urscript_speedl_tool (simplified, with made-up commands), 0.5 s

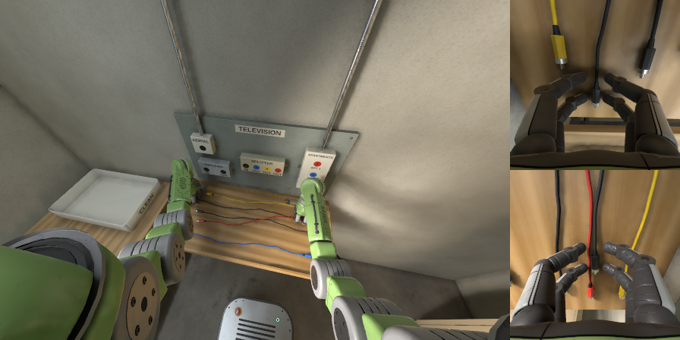R 223 802 399, -2 100 0, 16 0 99, 24, tips 18 -20 147, 18 20 147, -18 20 147, -18 -20 147. L -324 810 513, 1 100 0, -20 0 -98, 24, tips 18 20 146, 18 -20 146, -18 -19 146, -18 21 146. Base. Head 9 48. Camera 825, 0 74 67, 100 0 0

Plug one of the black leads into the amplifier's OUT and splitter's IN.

right: speedl(in_tool([0.002, 0.040, 0.000, 0.01, 0.00, -0.16]), a=5)
right: rq_move(206)
right: set_thumb([0.000, 0.000, 0.000])
right: set_index([0.000, 0.000, 0.000])
right: set_middle([0.000, 0.000, 0.000])
right: set_ring([0.000, 0.000, 0.000])
left: speedl(in_tool([0.000, -0.001, -0.005, 0.00, 0.00, 0.00]), a=5)
left: rq_move(205)
left: set_thumb([0.000, 0.000, 0.000])
left: set_index([0.000, 0.000, 0.000])
left: set_middle([0.000, -0.002, 0.002])
left: set_ring([0.000, -0.001, 0.004])
set_base([0.000, 0.000, 0.000])
set_head([0.00, 0.00])
